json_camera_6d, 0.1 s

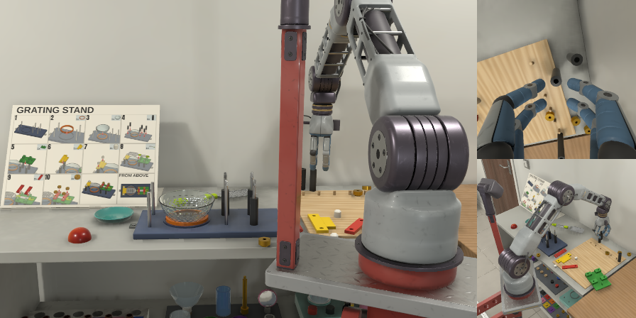R 242 15 1509, -1 98 22, 21 -22 95, 34, tips 19 -25 146, 18 25 147, -18 25 147, -18 -25 146. Base. Camera 1281, 0 -97 -22
{"arm": {"position": [0.242, 0.015, 1.509], "rotation": [-0.978, -0.053, 0.201, 0.207, -0.216, 0.954], "gripper": 0.034, "thumb": [0.019, -0.025, 0.146], "index": [0.018, 0.025, 0.147], "middle": [-0.018, 0.025, 0.147], "ring": [-0.018, -0.025, 0.146]}, "base": [0.000, 0.000, 0.000]}

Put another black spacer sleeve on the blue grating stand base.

{"arm": {"position": [0.242, 0.029, 1.512], "rotation": [-0.979, -0.052, 0.198, 0.205, -0.218, 0.954], "gripper": 0.033, "thumb": [0.019, -0.025, 0.146], "index": [0.018, 0.024, 0.147], "middle": [-0.018, 0.024, 0.146], "ring": [-0.018, -0.024, 0.146]}, "base": [0.000, 0.000, 0.000]}
